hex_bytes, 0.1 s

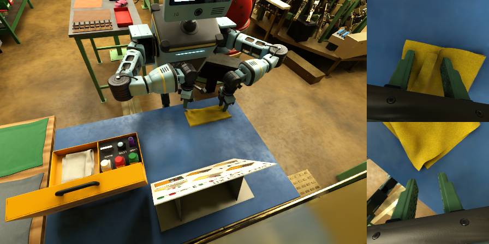R 58 735 689, 1 100 -1, -19 0 -98, 31. L 286 794 728, 0 100 0, 32 0 -95, 39. Base. Camera 812, 5 80 60, 100 -6 0

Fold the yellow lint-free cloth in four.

800800800800800800B867D480C7947FA80D7FFA8E800800800
